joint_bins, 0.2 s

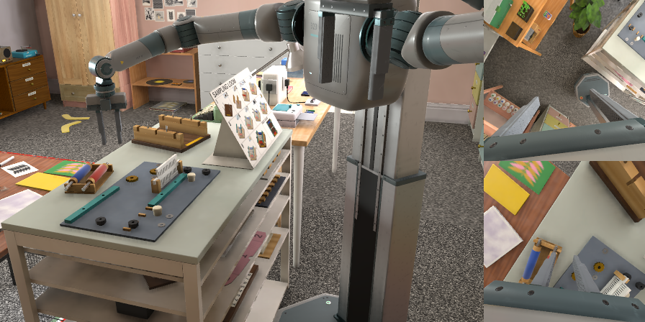R joints 76 62 -91 74 -92 76 120, 619 -572 121, -1 0 -100, -95 31 0, 43. L joints 123 76 -85 124 -61 115 -125, 384 419 495, 0 0 -100, 0 -100 0, 128. Torso joints 857. Base. Camera 923 1087 698, -41 -83 -38, -89 45 -2

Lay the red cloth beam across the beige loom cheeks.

131 107 122 109 130 125 147 86 128 128 128 128 128 128 128 255 127 128 128 128
